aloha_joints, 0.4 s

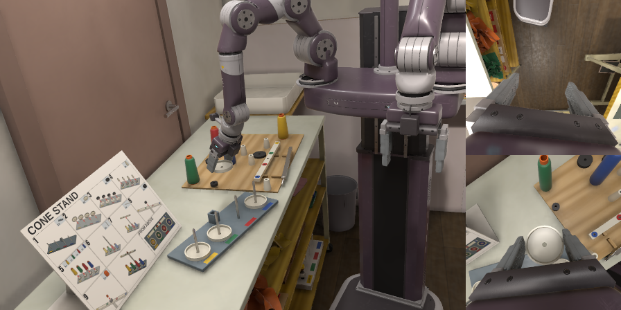R joints 35 27 55 95 -107 29 -7, 269 -461 158, -12 -49 -86, -98 21 1, 74. L joints -1 25 10 102 0 43 1, 458 181 346, 0 0 -100, 0 100 0, 94. Torso joints 889. Base. Camera 1331 353 795, -74 -53 -42, -52 84 -13
[-0.019, 0.442, 0.171, 1.785, -0.003, 0.744, 0.021, 1.00, 0.607, 0.480, 0.955, 1.654, -1.859, 0.513, -0.122, 0.79, 0.889, 0.000, 0.000, 0.000]

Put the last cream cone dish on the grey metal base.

[-0.019, 0.441, 0.171, 1.785, -0.001, 0.745, 0.020, 1.00, 0.293, 0.559, 0.857, 1.653, -1.625, 0.512, -0.158, 0.76, 0.889, 0.000, 0.000, 0.000]
